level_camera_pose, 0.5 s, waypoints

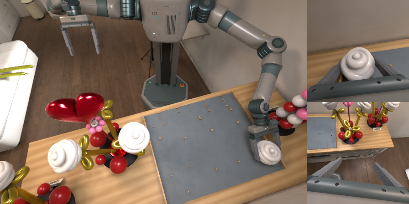R -389 485 617, 2 87 -50, -100 0 -3, 128. L 549 816 156, 22 59 -78, -96 0 -27, 113. Base. Camera 882, -5 85 52, 100 6 0
R403621404502587450400500497128 L637704289522559422404500473113 B500500500

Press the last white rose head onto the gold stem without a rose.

L633676290516557419402502481111
